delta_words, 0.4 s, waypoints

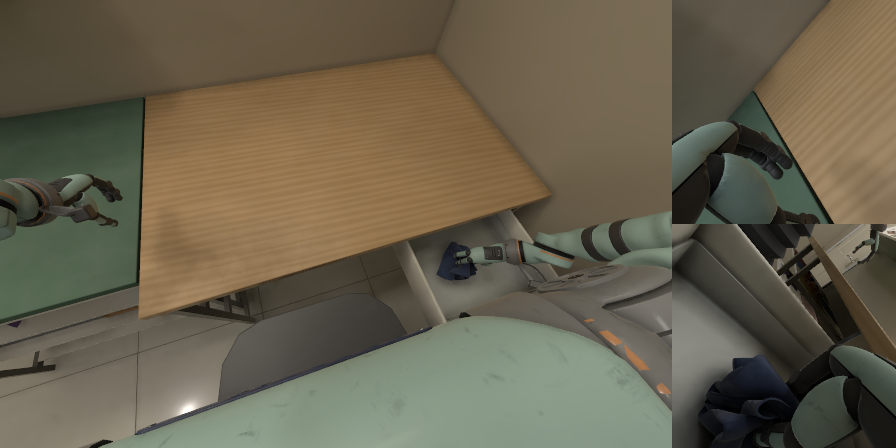R 388 628 188, -15 98 14, -98 -16 6, 11, tips 12 21 105, 18 45 106, 3 44 108. L -413 408 217, 0 100 0, 31 0 -95, 44, tips 12 -11 104, 18 -68 105, 4 -68 105. Base. Head -17 56. Camera 1321, 4 90 43, 100 -4 0

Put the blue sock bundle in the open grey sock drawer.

R right 33 down 15 away 8 tipleft 2 close 11t506544478i496472484m503481488 L right 0 tipaway 0 open 1t500500500i500500500m500500500 B500500500
